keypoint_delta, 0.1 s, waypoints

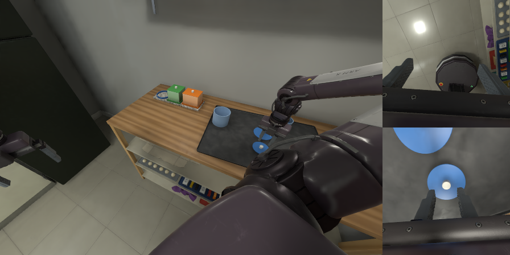R 364 484 403, 0 100 0, 75 0 -66, 36. L -492 369 192, 0 100 0, 74 0 67, 110. Base. Head -42 44. Camera 554, 0 70 72, 100 0 0

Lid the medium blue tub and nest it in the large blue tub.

R501500501500500499500500500 L500500500501500501501500501 B501500500 E501500
